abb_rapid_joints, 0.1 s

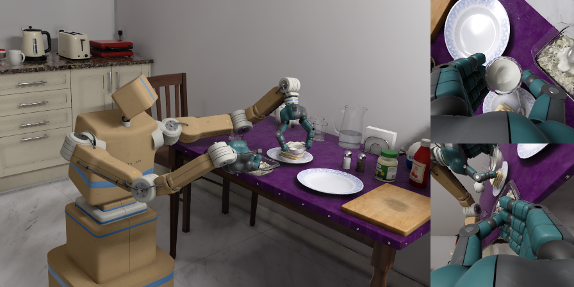R joints 94 -2 59 -100 91 -71, 606 279 110, -31 89 -33, 45 -17 -88, 0, tips 0 -11 178, 43 4 182, 14 4 182, -14 4 182, -43 4 182. L joints 69 86 71 -96 110 -134, 630 566 123, 42 -16 -89, -68 -70 -20, 77, tips 0 57 180, 43 -46 184, 14 -46 184, -14 -46 184, -43 -46 184. Torso joints 114. Camera 1826 -1061 765, -69 65 -32, 67 74 6
T_ROB_R: MoveAbsJ [94.0,-2.5,59.3,-100.4,91.5,-71.3], vmax, fine, tool0;
T_ROB_R: g_MoveTo 0.0;
T_ROB_R: Set_thumb [0.0,-10.7,178.4];
T_ROB_R: Set_index [42.7,4.3,182.2];
T_ROB_R: Set_middle [14.2,4.3,182.2];
T_ROB_R: Set_ring [-14.2,4.3,182.2];
T_ROB_R: Set_little [-42.7,4.2,182.1];
T_ROB_L: MoveAbsJ [69.4,86.3,70.9,-95.7,109.7,-134.1], vmax, fine, tool0;
T_ROB_L: g_MoveTo 77.1;
T_ROB_L: Set_thumb [0.0,57.1,179.7];
T_ROB_L: Set_index [42.7,-45.8,183.5];
T_ROB_L: Set_middle [14.2,-45.9,183.5];
T_ROB_L: Set_ring [-14.2,-45.8,183.5];
T_ROB_L: Set_little [-42.7,-45.8,183.5];
Set_torso [114.0];

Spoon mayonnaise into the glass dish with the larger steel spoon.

T_ROB_R: MoveAbsJ [91.0,-3.6,53.9,-93.5,88.9,-81.0], vmax, fine, tool0;
T_ROB_R: Set_thumb [0.0,6.2,170.5];
T_ROB_R: Set_index [42.7,-3.3,178.5];
T_ROB_R: Set_middle [14.2,-3.3,178.5];
T_ROB_R: Set_ring [-14.2,-11.7,173.2];
T_ROB_R: Set_little [-42.7,-3.4,178.5];
T_ROB_L: MoveAbsJ [69.5,86.3,70.9,-95.7,109.7,-134.1], vmax, fine, tool0;
T_ROB_L: g_MoveTo 62.4;
T_ROB_L: Set_thumb [0.0,27.5,175.8];
T_ROB_L: Set_index [42.7,-33.0,181.6];
T_ROB_L: Set_middle [14.2,-32.1,181.6];
T_ROB_L: Set_ring [-14.2,-32.0,181.6];
T_ROB_L: Set_little [-42.7,-33.0,181.6];
